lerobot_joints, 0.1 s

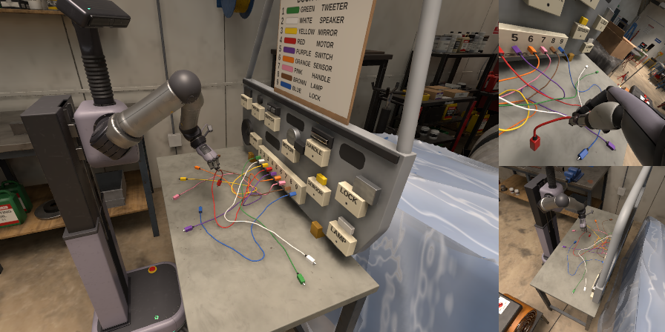R joints 131 20 45 131 83 81 0, 408 -93 162, 29 8 -96, 27 -96 0, 0, tips 14 34 106, 15 45 106, 5 38 53, -9 36 47. Torso joints 808. Base. Camera 177 -981 673, 34 81 -48, 93 -37 3
{"j1.pos": 130.8, "j2.pos": 19.6, "j3.pos": 45.2, "j4.pos": 131.1, "j5.pos": 83.3, "j6.pos": 81.1, "j7.pos": 0.2, "grip.pos": 0, "thumb_x.pos": 13.7, "thumb_y.pos": 34.3, "thumb_z.pos": 106.0, "index_x.pos": 15.1, "index_y.pos": 45.3, "index_z.pos": 106.2, "middle_x.pos": 5.4, "middle_y.pos": 37.9, "middle_z.pos": 52.6, "ring_x.pos": -8.6, "ring_y.pos": 36.2, "ring_z.pos": 46.8, "t1.pos": 807.6, "forward.pos": 0.0, "left.pos": 0.0, "turn_left.pos": 0.0}

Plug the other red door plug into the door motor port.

{"j1.pos": 127.1, "j2.pos": 16.8, "j3.pos": 44.7, "j4.pos": 130.0, "j5.pos": 80.4, "j6.pos": 79.5, "j7.pos": 2.9, "grip.pos": 0, "thumb_x.pos": 13.9, "thumb_y.pos": 51.7, "thumb_z.pos": 99.8, "index_x.pos": 16.6, "index_y.pos": 27.4, "index_z.pos": 99.0, "middle_x.pos": 5.4, "middle_y.pos": 37.9, "middle_z.pos": 52.5, "ring_x.pos": -8.5, "ring_y.pos": 36.2, "ring_z.pos": 46.7, "t1.pos": 807.7, "forward.pos": 0.0, "left.pos": 0.0, "turn_left.pos": 0.0}
